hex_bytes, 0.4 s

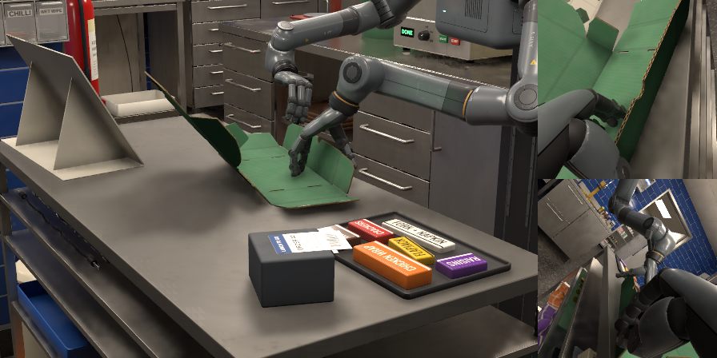R 68 501 2083, -7 85 -53, 39 -47 -80, 0, tips 16 40 123, 24 53 125, 6 51 125, -13 52 121. L 117 537 1795, 13 99 -6, 95 -14 -28, 96, tips 17 13 122, 29 -106 124, 6 -108 124, -18 -107 121. Base. Camera 1404, 0 30 95, 100 1 0

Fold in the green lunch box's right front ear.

9AD957A0A7667627A5FFF83B95075D7EB71C79680078F7BC800800800800800800800800800000800800800800800800800800800800800800800800800
